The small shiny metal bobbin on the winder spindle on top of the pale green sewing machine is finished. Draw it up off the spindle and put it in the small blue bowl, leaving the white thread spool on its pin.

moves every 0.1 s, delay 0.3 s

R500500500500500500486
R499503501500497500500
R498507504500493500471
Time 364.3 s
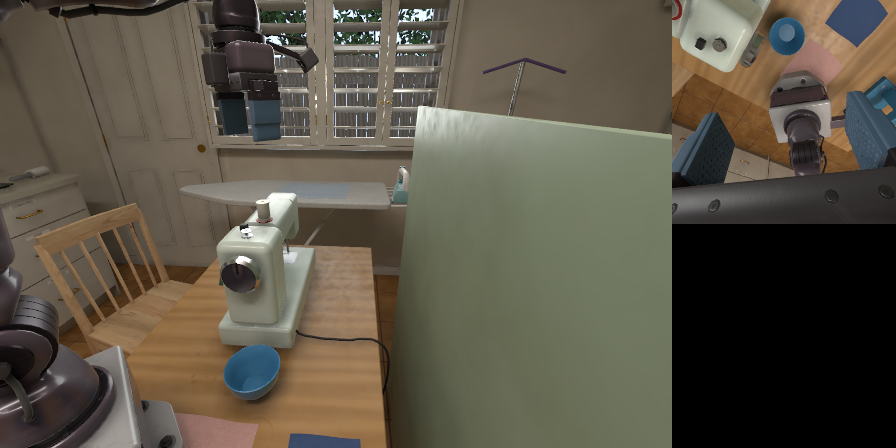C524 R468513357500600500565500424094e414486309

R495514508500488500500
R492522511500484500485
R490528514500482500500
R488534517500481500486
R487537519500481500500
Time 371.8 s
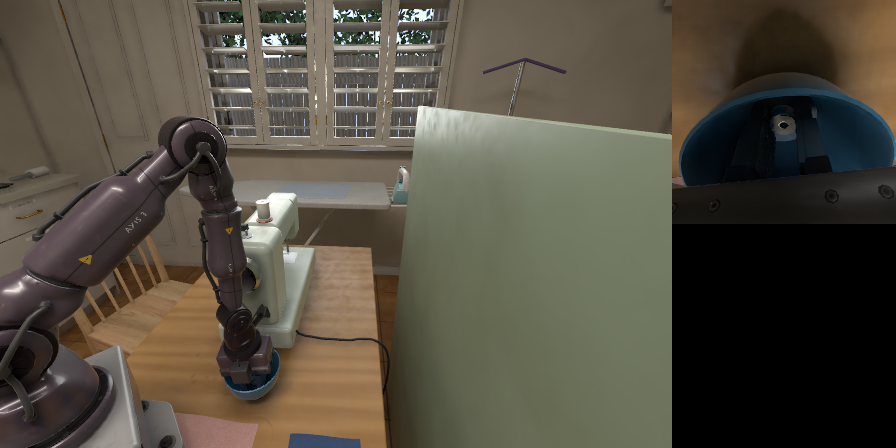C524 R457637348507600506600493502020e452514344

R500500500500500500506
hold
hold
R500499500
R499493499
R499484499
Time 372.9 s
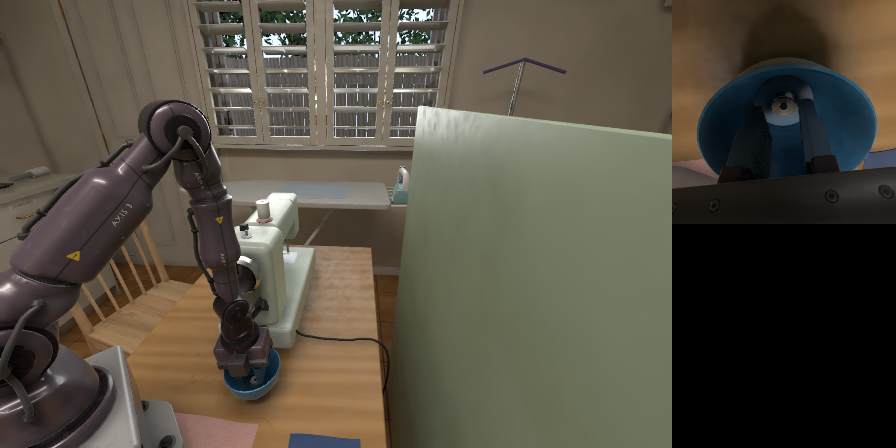C524 R456630348507600506600493502026e447507340

R499479499
R499490500
hold
R500500500
hold
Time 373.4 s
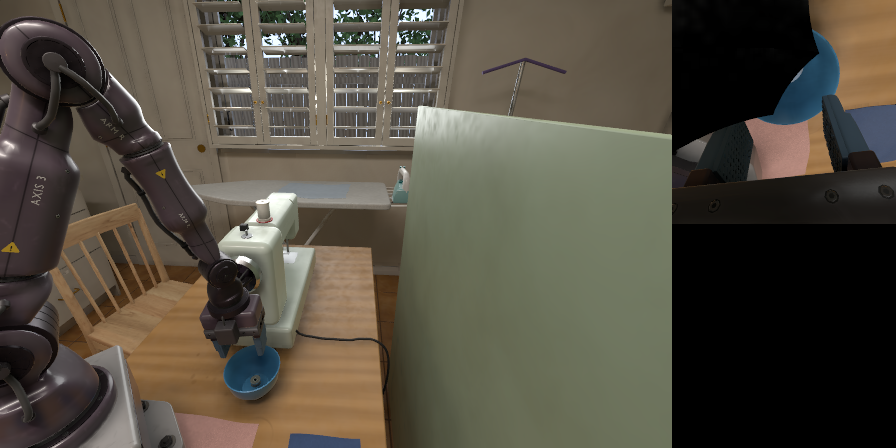C524 R455610346507600506600493502060e431492324

hold
hold
hold
hold
hold
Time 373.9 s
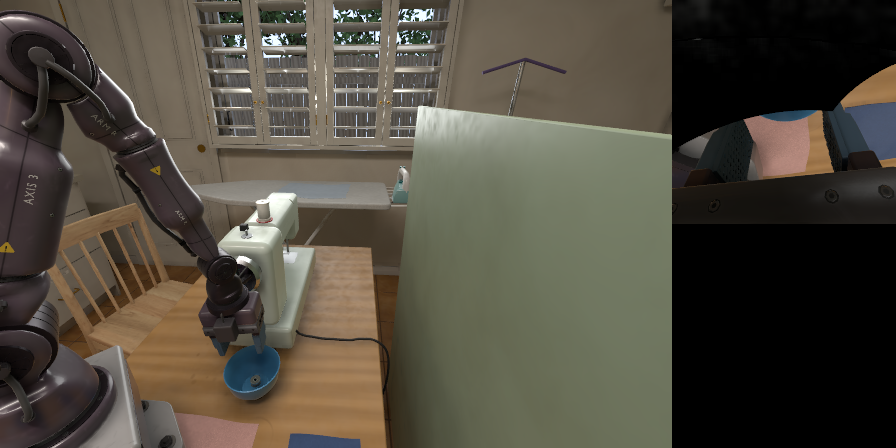C524 R455609346507600506600493502060e430491324

hold
hold
hold
hold
hold
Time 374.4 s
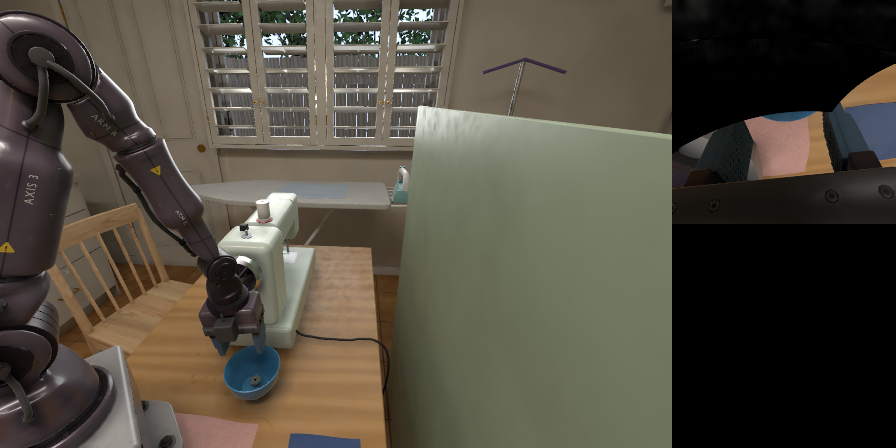C524 R455609346507600506600493502060e430491324

done
